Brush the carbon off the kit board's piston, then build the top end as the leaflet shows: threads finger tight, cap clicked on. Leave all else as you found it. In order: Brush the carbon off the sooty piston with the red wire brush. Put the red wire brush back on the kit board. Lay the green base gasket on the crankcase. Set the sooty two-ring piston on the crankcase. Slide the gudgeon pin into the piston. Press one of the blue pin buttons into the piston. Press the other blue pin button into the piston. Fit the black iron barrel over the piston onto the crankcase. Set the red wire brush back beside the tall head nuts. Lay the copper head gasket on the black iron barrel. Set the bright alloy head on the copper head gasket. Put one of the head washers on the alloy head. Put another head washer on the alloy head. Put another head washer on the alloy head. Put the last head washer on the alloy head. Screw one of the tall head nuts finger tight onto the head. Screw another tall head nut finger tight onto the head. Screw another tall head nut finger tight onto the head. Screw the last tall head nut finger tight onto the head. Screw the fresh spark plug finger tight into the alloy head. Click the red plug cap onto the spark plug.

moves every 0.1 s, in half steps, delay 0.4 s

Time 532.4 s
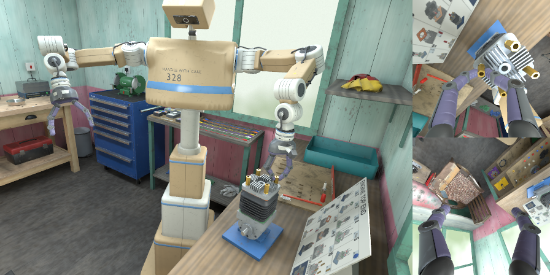C521 R384578456530589466594478525120t500432646i500568647e348525529 L572606433500600501400500494008t500513646i500488646e596509473

hold
Lt500485494i500521490
Lt500495498i500508497
Lt500501500i500499500
Lt500503500i500497500
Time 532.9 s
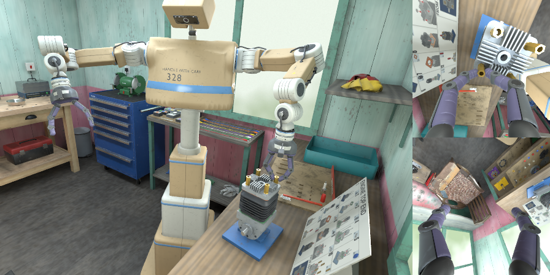C521 R384578457530589466594478525120t500432646i500568647e348525529 L572606433500600501405500532009t500514646i500488646e596508473

L501498503t500505500i500495500
Lt500506500i500493500
Lt500506500
Li500497500
L501494503t500503500
L501476503t500500499
